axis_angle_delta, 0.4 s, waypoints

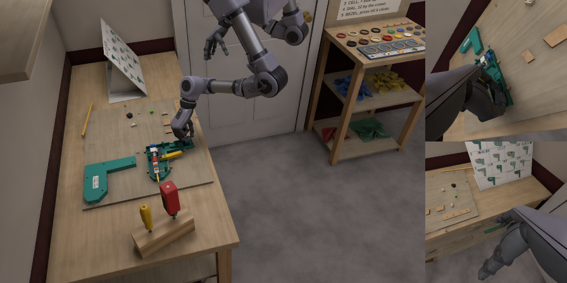R 222 -64 1049, -37 43 -82, 92 6 -39, 96, tips 15 -12 123, 26 105 124, 5 106 125, -16 106 122, -40 102 103. L 121 369 912, -34 -5 -94, -51 -83 23, 14, tips 15 -26 124, 22 -65 125, 5 -45 63, -12 -42 56, -28 -39 51. Base. Camera -515 1199 1846, 39 -62 -68, -87 -50 -4

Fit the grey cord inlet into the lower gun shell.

left position: 0.4 0.0 -0.1; rotation: -0.44 -0.88 0.17 3.1; gripper: 0.0; thumb: 0.3 -2.0 -0.5; index: -0.2 1.9 -0.7; middle: 0.0 0.0 0.0; ring: 0.0 0.1 0.0; little: 0.0 0.0 0.0
base: 0.0 0.0 0.0
